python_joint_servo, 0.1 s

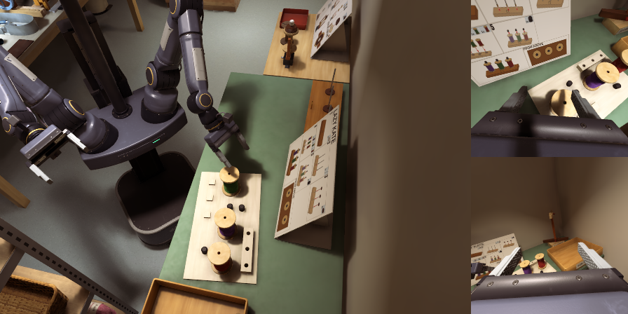R joints 2 -22 -6 135 115 25 42, 432 -220 399, 94 32 -7, 32 -94 -9, 110. L joints 0 19 7 116 94 -31 87, 531 250 180, 63 19 -75, 28 -96 0, 86. Torso joints 493. Camera 1125 -69 1089, -52 28 -81, 54 84 -6
right.servo_j([0.028, -0.381, -0.097, 2.352, 2.007, 0.434, 0.734])
right.gripper.move(0.110)
left.servo_j([0.008, 0.332, 0.114, 2.023, 1.632, -0.546, 1.522])
left.gripper.move(0.086)
torso.move(0.493)

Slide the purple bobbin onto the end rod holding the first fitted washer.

right.servo_j([0.027, -0.381, -0.098, 2.352, 2.006, 0.435, 0.735])
left.servo_j([-0.060, 0.444, 0.146, 1.937, 1.614, -0.582, 1.554])
